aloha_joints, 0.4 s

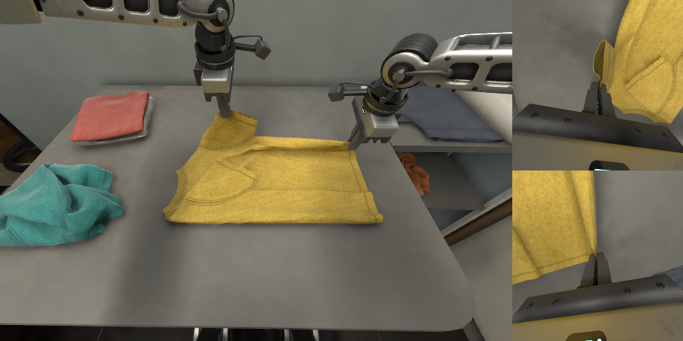R joints 104 49 -114 101 -93 68 -37, 492 -233 826, 19 0 -98, 98 -1 19, 3. L joints 110 16 -116 77 -73 71 -35, 539 72 883, 15 0 -99, -99 1 -15, 4. Torso joints 306. Base. Head 0 50. Camera 117 0 1174, 64 0 -77, 0 -100 0
[1.925, 0.276, -2.027, 1.343, -1.275, 1.242, -0.613, 0.04, 1.809, 0.849, -1.984, 1.763, -1.617, 1.192, -0.642, 0.03, 0.306, 0.000, 0.000, 0.000, 0.000, 0.879]

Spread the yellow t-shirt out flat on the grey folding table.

[2.044, 0.360, -2.064, 1.648, -1.328, 1.170, -0.410, 0.05, 1.835, 0.921, -2.000, 1.912, -1.736, 1.161, -0.533, 0.05, 0.307, 0.000, 0.000, 0.000, -0.001, 0.878]
